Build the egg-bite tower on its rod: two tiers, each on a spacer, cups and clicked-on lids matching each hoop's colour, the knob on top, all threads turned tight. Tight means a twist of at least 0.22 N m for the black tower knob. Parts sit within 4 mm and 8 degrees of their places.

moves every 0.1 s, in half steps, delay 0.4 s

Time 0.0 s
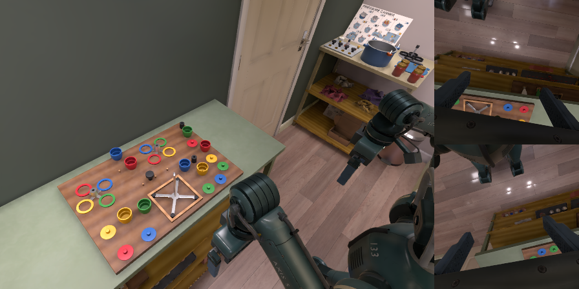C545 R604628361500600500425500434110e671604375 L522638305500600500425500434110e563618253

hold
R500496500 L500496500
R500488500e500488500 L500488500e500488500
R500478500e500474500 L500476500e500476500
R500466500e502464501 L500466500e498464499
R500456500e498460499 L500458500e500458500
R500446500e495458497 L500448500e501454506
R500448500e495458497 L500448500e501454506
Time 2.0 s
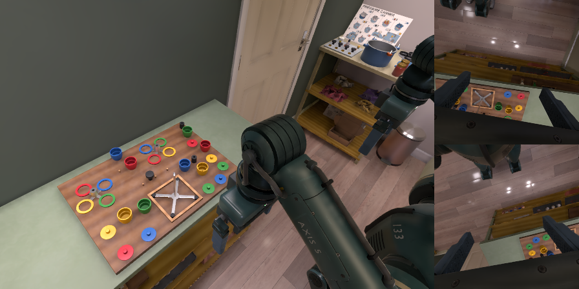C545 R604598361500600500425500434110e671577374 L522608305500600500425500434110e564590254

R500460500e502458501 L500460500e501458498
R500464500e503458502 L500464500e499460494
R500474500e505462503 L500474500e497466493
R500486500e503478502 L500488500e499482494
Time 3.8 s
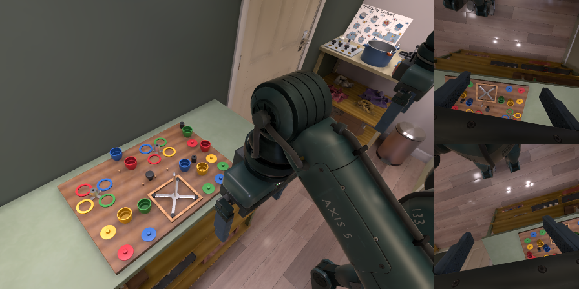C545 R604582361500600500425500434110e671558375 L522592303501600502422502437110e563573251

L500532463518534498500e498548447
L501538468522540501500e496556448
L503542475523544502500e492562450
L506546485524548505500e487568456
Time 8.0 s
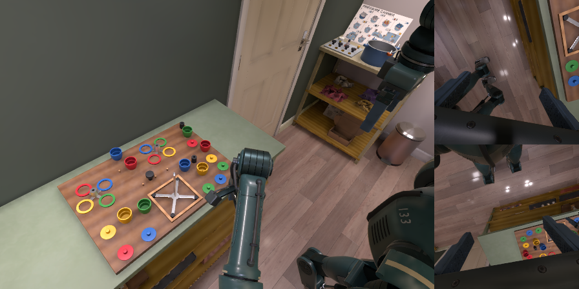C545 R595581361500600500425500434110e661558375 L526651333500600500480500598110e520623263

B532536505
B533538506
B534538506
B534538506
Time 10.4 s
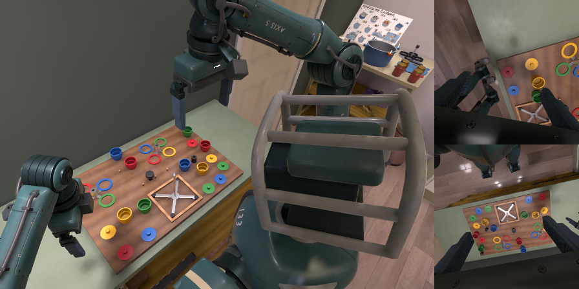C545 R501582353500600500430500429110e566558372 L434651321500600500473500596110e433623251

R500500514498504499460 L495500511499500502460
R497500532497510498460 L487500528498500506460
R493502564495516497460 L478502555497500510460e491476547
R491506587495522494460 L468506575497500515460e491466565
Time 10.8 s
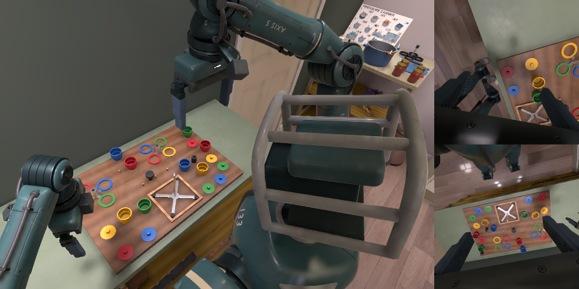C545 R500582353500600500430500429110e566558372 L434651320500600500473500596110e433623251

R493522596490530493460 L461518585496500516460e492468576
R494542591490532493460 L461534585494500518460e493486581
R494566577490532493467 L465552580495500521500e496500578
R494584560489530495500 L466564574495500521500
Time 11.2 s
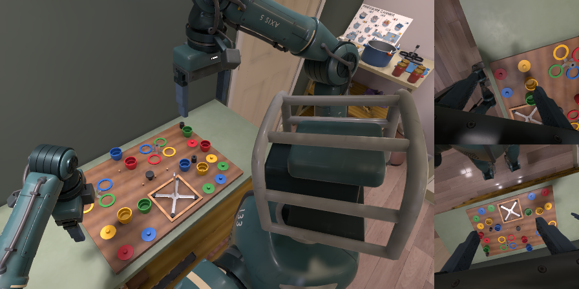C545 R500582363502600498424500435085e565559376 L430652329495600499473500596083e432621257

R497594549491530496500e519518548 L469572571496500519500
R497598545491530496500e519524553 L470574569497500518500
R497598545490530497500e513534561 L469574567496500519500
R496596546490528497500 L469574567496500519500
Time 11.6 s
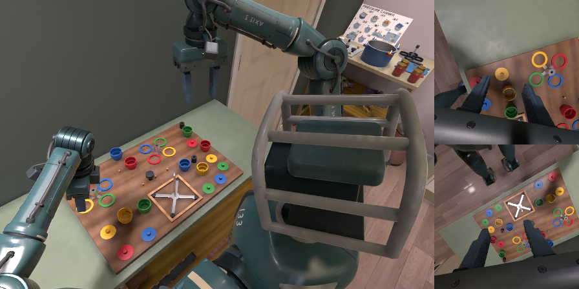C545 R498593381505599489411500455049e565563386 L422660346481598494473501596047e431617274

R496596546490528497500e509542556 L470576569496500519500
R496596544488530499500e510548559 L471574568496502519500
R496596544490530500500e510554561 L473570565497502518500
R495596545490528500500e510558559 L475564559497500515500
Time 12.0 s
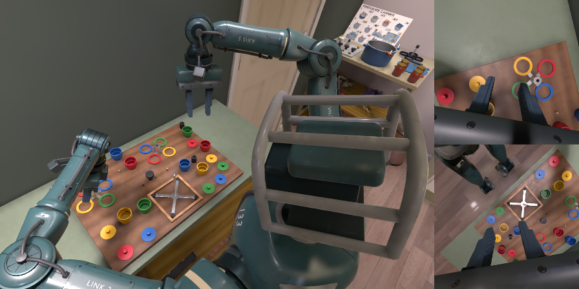C545 R498614391505598480403500476038e569569399 L415675361468594490473501596038e431622289

R495596545490528500500e511556550 L481548543497500510500
R496596546489530502500e511564550 L487532528499500509500
R496596544489530502500 L493514513
R495596545489530502500e511566540
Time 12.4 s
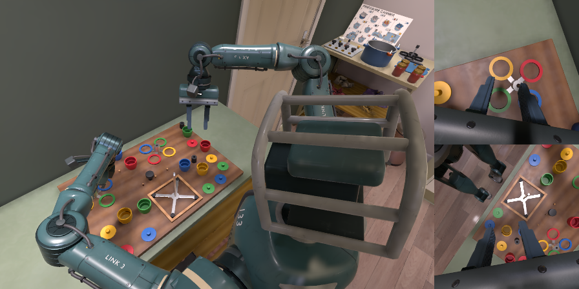C545 R497635401501596472400500497038e571579411 L409691375456589487473500596038e436629306

R495596545490530503500e512570538
R493596547489530505500e512564531 L500502500
R496596546489528505500
R495596545490528503500
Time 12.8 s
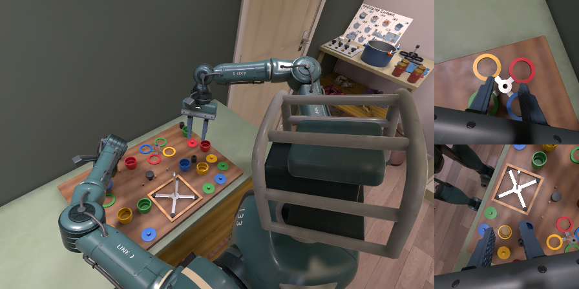C545 R496659412492593463402500522038e574596424 L407696380452586486473500596038e441633315

R493592544492528504500
R495584541494526505500e510564517
R498562530494520505500
R498540520495514504500
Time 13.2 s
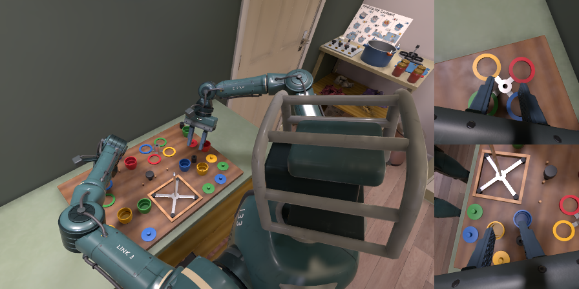C545 R495678421483590459408500540038e575606429 L407696380452586486473500596038e441633315

R497520510
hold
hold
hold
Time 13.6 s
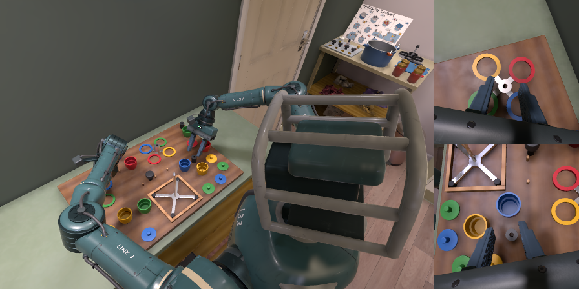C545 R494694428473587458416500555038e577619432 L407696380452586486473500596038e441633315

hold
R502508501
R502516501
R502528501
R502534501
R502530501
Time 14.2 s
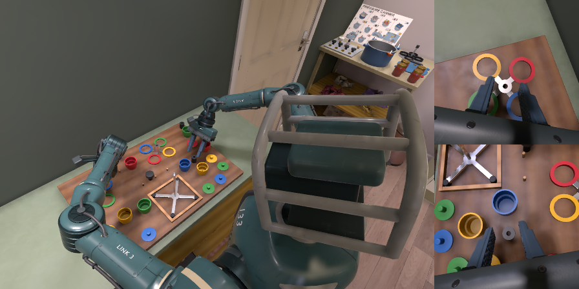C545 R494696429472587459417500556038e577621432 L407696380452586486473500596038e441633315

R500520500500500500494
R500512500
R500506500
hold
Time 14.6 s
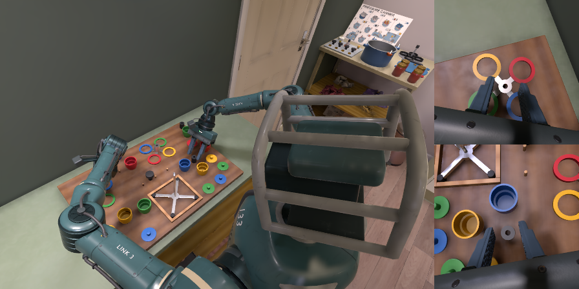C545 R495701429472587459417500556038e576624432 L407696380452586486473500596038e441633315

R500502500500500500480
hold
R500500500
hold
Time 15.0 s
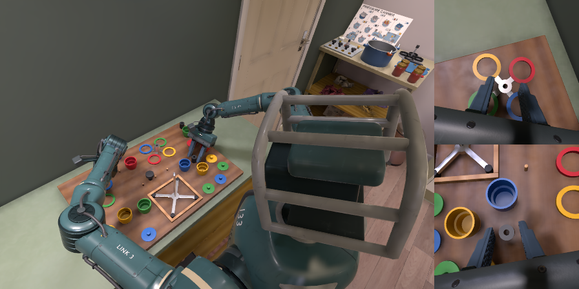C545 R494704430472587459417500556032e575625433 L407696380452586486473500596038e441633315

R500496500
R500478500500500500493
R501458496500502500500
R504440478500512500500
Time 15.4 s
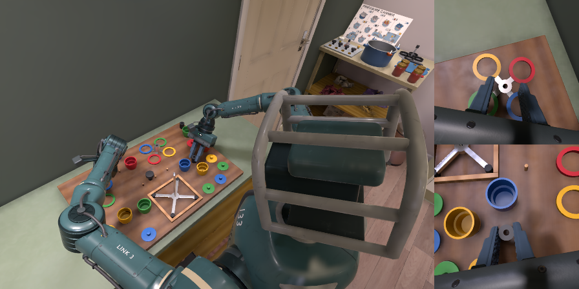C545 R494704430472587459417500556021e575625433 L407696380452586486473500596038e441633315

R507430456500522500500
R512424439500532500500
R513424431498536499500e554446490
R514424426498538499500e550460489
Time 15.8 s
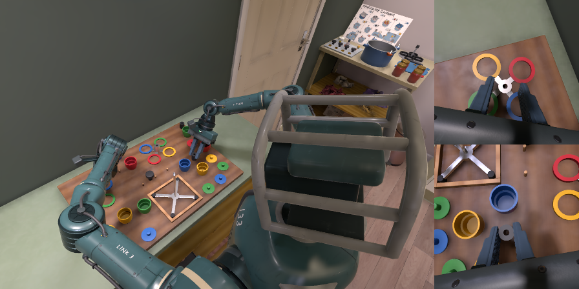C545 R495696428470587460419500559021e579621432 L407696380452586486473500596038e441633315

R512424425498538499500e545456485
R512426425498538499500e534454483
R512428425498540499500e524454480
R499440426498540499500
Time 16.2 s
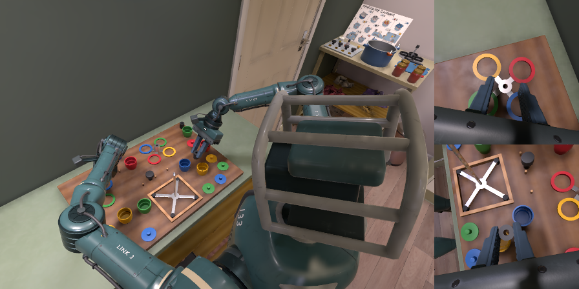C545 R497682416462587468434500576021e587612431 L407696380452586486473500596038e441633315

R481458427498538499500
R453482435498538499500
R435500446498536499500
R442506461497526500500
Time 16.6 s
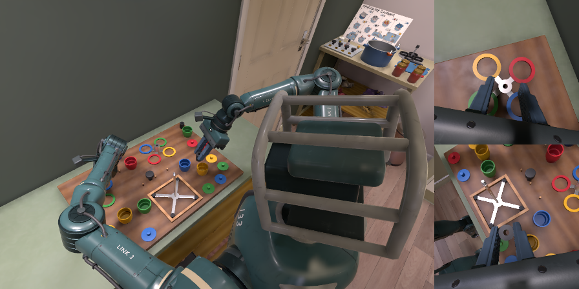C545 R498665398454587482462499593021e594599426 L407696380452586486473500596038e441634315

R461504475497518500500e445470470
R483502490
hold
hold
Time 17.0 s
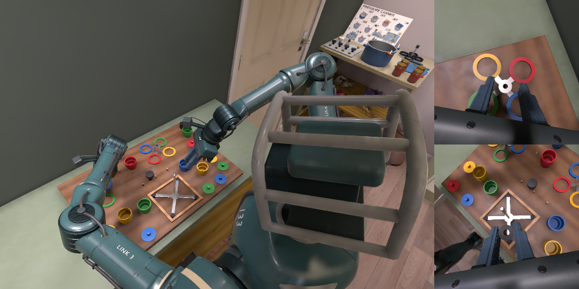C545 R488663387451587493484499599021e581587420 L407696380452586486473500596038e441634315

hold
R477506501
R458514500
R466516500
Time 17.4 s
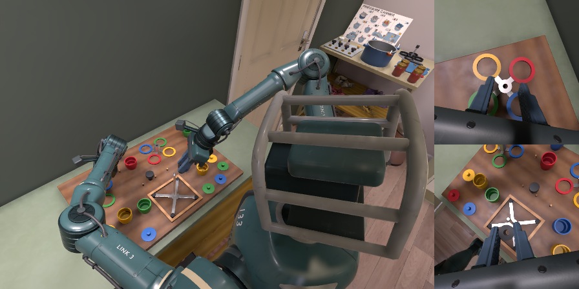C545 R485663385450587495490500599021e574584416 L407696380452586486473500596038e441633315

R487514501
R500514500
R503518500
R500522500
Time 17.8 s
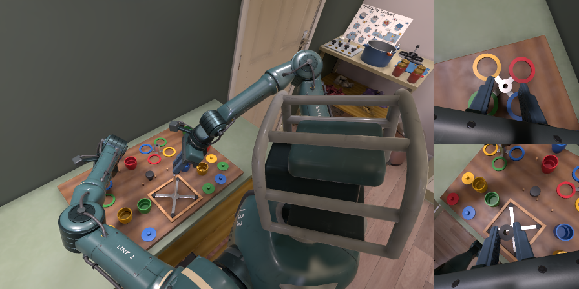C545 R479665385451587495490500599021e569585416 L407696380452586486473500596038e441633315

R500520500
R500510500
hold
hold
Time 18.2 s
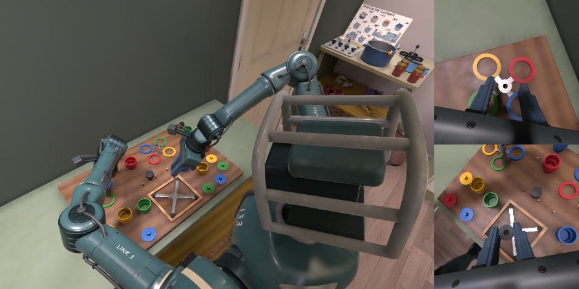C545 R479669385450587495490500599021e566586415 L407696380452586486473500596038e441633315

R501514498e495510507
R500532500e490526515
R500558500e480550525
R500576500e475562529
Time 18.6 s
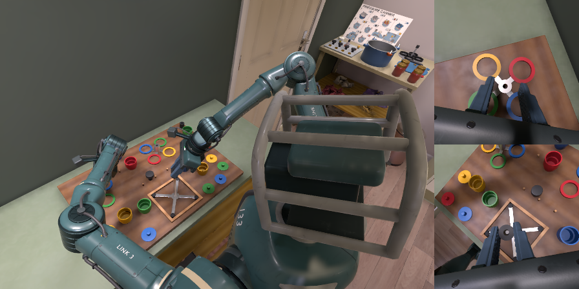C545 R479671385450587495490500599021e565586416 L407696380452586486473500596038e441633315

R500584500e473576530
R498584499e477580528
R499574502e482566519
R499558502e486544510
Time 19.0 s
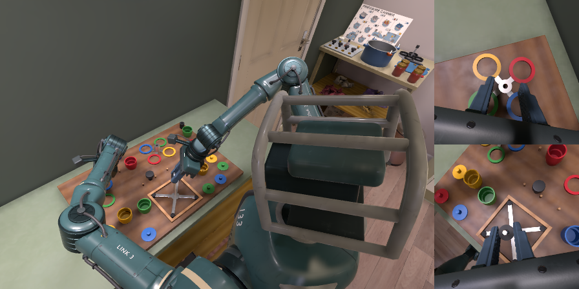C545 R479680385451587495490500599021e563592418 L407696380452586486473500596038e441634315

R500538500
R500522500
R500510500
hold
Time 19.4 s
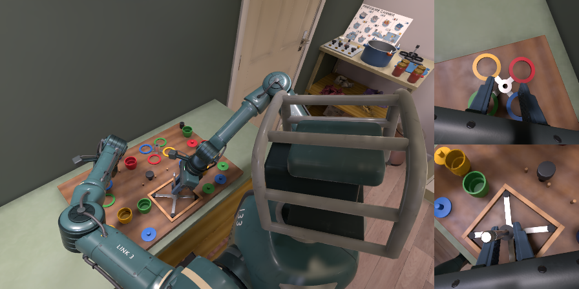C545 R479697385451587495490500599021e558607424 L407696380452586486473500596038e441634315

hold
hold
R500500500500502500515 L497514498
L494530498
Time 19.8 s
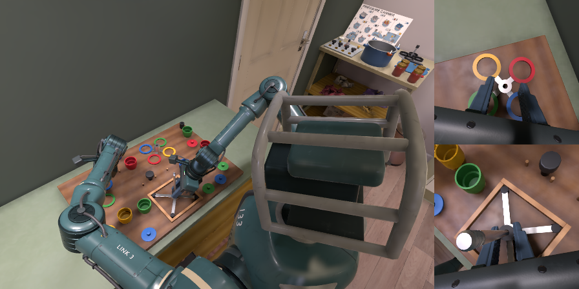C545 R479701385451587495489500599021e556612425 L407696380452586486473500596038e441634315

L496536499
R500498500 L500532500500500500493
R500496500 L500520500
R503492500 L500510500500500500478
R523474502 L500504500
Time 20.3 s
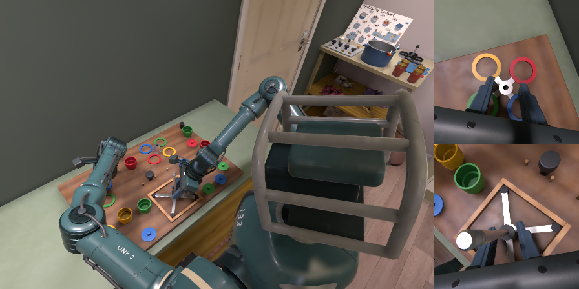C545 R479701385451587496490500600036e556612425 L406699380452586486473500596038e441635315

R545458510
R551462529500508500500e569484520
R549476552501520496492e572502522 L500502500500500500492
R552490572500528493500e580516523 L500500500
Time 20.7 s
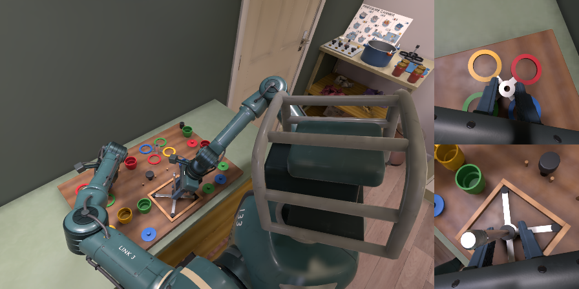C545 R479700385451587495490500600036e558610425 L406704380452586486473500596022e442638315

R553498584500532493500e584522521 L500498500
R544500593499534494500e572522512 L500480500
R531500601499534494500e560528509 L503460500500502500500
R519500604499534492500 L513452499500512500500
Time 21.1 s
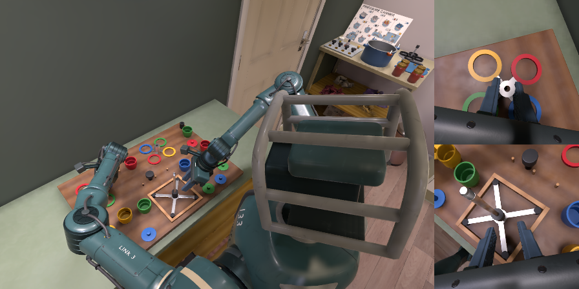C545 R490693393452588500500500600028e574610430 L406704380452586486473500596021e442638315

R511500604499534492500 L527456500500524500500
R504500604497532493500 L538462498500532500500
R499504605497532493500 L543466499500536500500
R487508604497534493500 L544470500500536500500
